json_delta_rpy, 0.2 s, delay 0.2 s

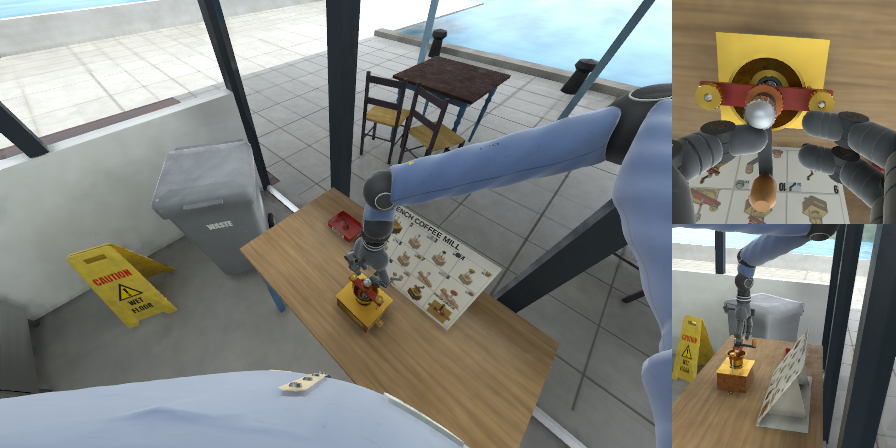R 519 33 206, -1 1 -100, 48 88 0, 26, tips 0 -25 158, 15 23 160, -15 23 160. Camera 133 19 924, 61 19 -77, 29 -96 0

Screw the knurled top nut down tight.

{"arm": {"position": {"x": -8.6, "y": 19.4, "z": 0.9}, "rotation": {"roll": 0.0, "pitch": 0.0, "yaw": 0.1}}}
